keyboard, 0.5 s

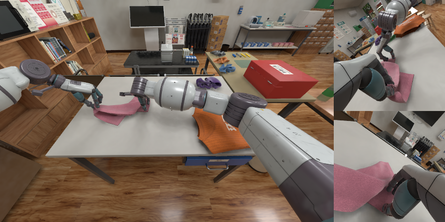R -148 526 566, 0 100 0, 0 0 100, 37, tips 21 29 153, 30 86 154, 6 87 154. L -404 427 464, 7 100 3, -90 8 -42, 1, tips 20 -44 154, 29 -65 156, 6 -66 153. Base. Head 0 46. Camera 1356, 0 72 70, 100 0 0

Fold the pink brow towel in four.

R> f8 s1 L> x1
